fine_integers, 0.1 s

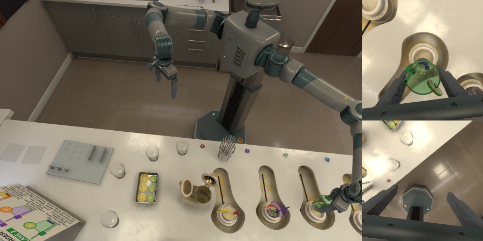R 622 0 396, 0 0 -100, 0 -100 0, 128. L 274 889 93, 0 -1 -100, 99 14 0, 75. Base. Camera 1007 631 1202, -34 -44 -83, -80 60 1
62165,49,39568,31398,-3,-22,12800,27436,88878,9254,20547,23693,-31,7451,0,0,0

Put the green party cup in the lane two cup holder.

62158,26,39569,31407,-4,-38,12800,27748,90498,7669,20577,23720,46,7263,4,-5,5
